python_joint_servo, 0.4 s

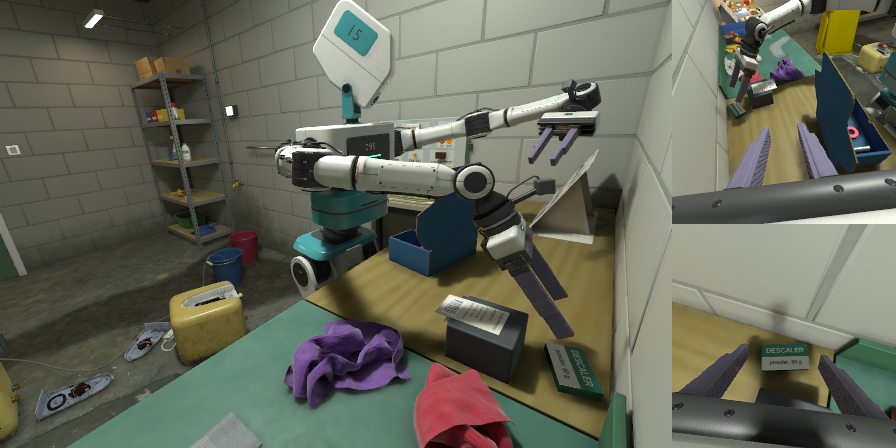R joints 93 29 -99 61 -96 50 -160, 741 -192 114, 56 16 -81, 28 -96 0, 107. L joints 101 33 -88 34 145 -102 -81, 582 201 308, -10 -81 -57, -99 11 2, 41. Torso joints 334. Base. Camera 829 -747 437, -72 61 -32, 66 75 -6
right.servo_j([1.620, 0.506, -1.723, 1.065, -1.673, 0.878, -2.798])
right.gripper.move(0.107)
left.servo_j([1.771, 0.577, -1.535, 0.588, 2.528, -1.787, -1.422])
left.gripper.move(0.041)
torso.move(0.334)
base.move(0.000, 0.000, 0.000)

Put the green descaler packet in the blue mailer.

right.servo_j([1.573, 0.529, -1.734, 1.074, -1.694, 0.828, -2.801])
right.gripper.move(0.127)
left.servo_j([1.771, 0.578, -1.535, 0.589, 2.528, -1.786, -1.422])
